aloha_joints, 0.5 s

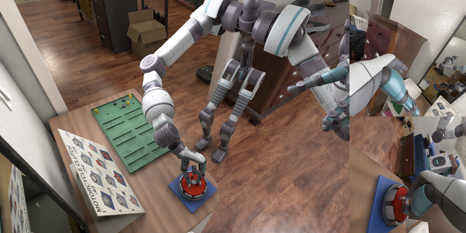R joints 87 15 -75 73 103 -55 -109, 754 213 73, 40 45 -80, -73 68 2, 12, tips 22 33 153, 24 73 156, 9 56 79. L joints 47 56 24 138 52 -91 94, 597 407 558, 67 -50 -54, -64 -76 -9, 119, tips 21 13 152, 30 -130 154, 6 -130 154. Torso joints 448. Base. Camera 1135 363 899, -54 -41 -73, -64 76 5
[0.822, 0.984, 0.422, 2.406, 0.906, -1.589, 1.635, 1.00, 0.021, 0.013, 0.152, 0.030, -0.130, 0.154, 0.006, -0.130, 0.154, 1.525, 0.253, -1.306, 1.280, 1.791, -0.954, -1.894, 0.10, 0.022, 0.033, 0.153, 0.024, 0.073, 0.156, 0.009, 0.056, 0.079, 0.448, 0.000, 0.000, 0.000]

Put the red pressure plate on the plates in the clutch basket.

[0.822, 0.984, 0.422, 2.406, 0.906, -1.589, 1.635, 1.00, 0.021, 0.013, 0.152, 0.030, -0.130, 0.154, 0.006, -0.130, 0.154, 1.535, 0.258, -1.301, 1.295, 1.789, -0.961, -1.876, 0.12, 0.021, 0.035, 0.153, 0.023, 0.083, 0.154, 0.009, 0.055, 0.093, 0.448, 0.000, 0.000, 0.000]
